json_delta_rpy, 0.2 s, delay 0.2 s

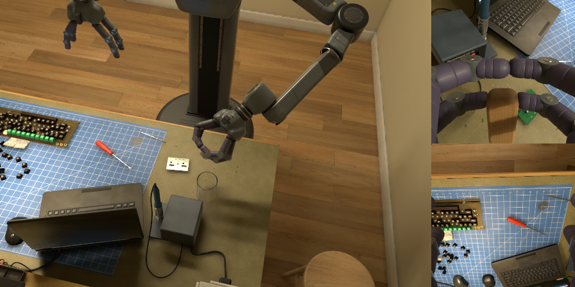R 476 -306 336, 0 0 -100, 0 100 0, 151, tips 22 -87 176, 22 87 176, -22 87 176, -22 -87 176. L 722 130 181, 59 -59 -55, -59 -78 20, 0, tips 22 13 150, 22 -3 148, -22 -25 155, -22 24 155. Camera 1443 279 1188, -61 -9 -79, -20 98 5

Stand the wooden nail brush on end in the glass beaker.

{"right": {"position": {"x": 0.0, "y": -0.1, "z": 0.0}}, "left": {"position": {"x": 7.7, "y": 3.2, "z": 8.7}, "rotation": {"roll": -1.5, "pitch": -4.5, "yaw": 1.8}, "grip": 0.10, "thumb": {"thumb_x": 0.0, "thumb_y": -0.7, "thumb_z": -0.7}, "index": {"index_x": 0.0, "index_y": 0.0, "index_z": -0.9}, "middle": {"middle_x": 0.0, "middle_y": -0.3, "middle_z": -0.2}, "ring": {"ring_x": 0.0, "ring_y": 0.3, "ring_z": -0.2}}}
